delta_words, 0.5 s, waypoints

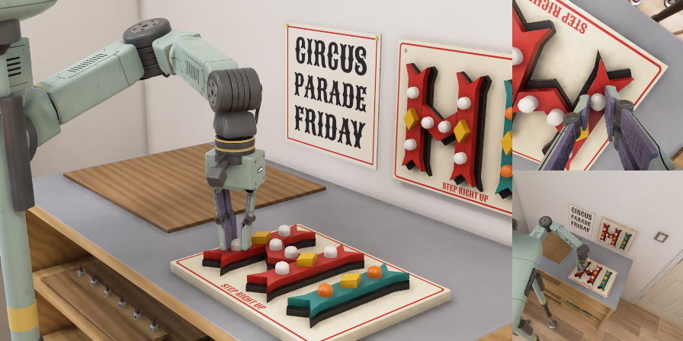R -37 495 1218, 0 100 0, -92 0 39, 19. Base. Camera 556, 0 30 95, 100 1 0

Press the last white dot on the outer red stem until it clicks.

R up 8 tipaway 0 open 10 B500500500
